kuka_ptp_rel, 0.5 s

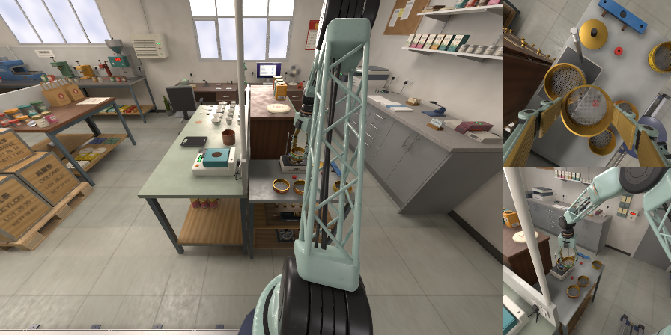R joints 53 44 88 1 49 -128, 548 -679 198, -1 2 -100, -97 26 2, 104. Torso joints 224. Base. Camera 45 155 805, 59 -50 -63, -65 -76 0

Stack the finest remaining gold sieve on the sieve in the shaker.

PTP_REL {A1 -0.29, A2 5.05, A3 -11.69, A4 0.01, A5 6.63, A6 0.29}
GRIP(94.1)
